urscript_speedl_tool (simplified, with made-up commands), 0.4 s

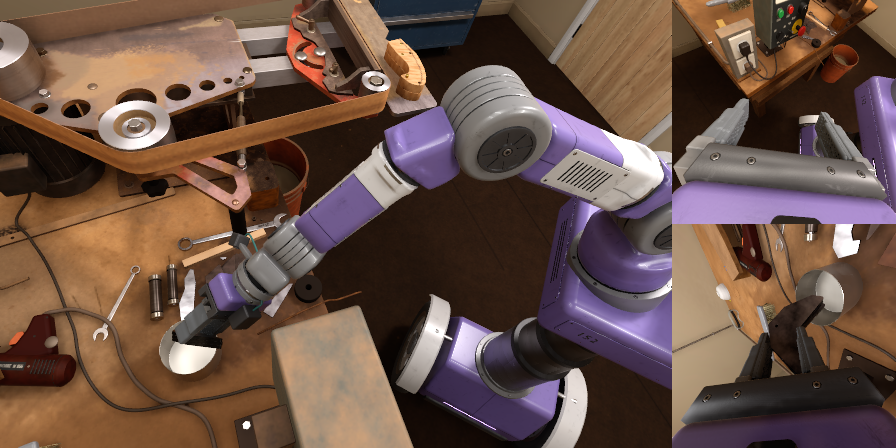R -140 652 184, -66 65 -38, 59 76 27, 36. L 513 456 -124, -66 67 35, 47 0 88, 94. Camera 1567, 11 85 52, 99 -13 0

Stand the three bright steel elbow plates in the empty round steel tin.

right: speedl(in_tool([0.018, -0.020, 0.035, 0.38, 0.05, 0.51]), a=5)
right: rq_move(253)
left: speedl(in_tool([0.000, 0.000, 0.000, 0.00, 0.00, 0.00]), a=5)
left: rq_move(0)
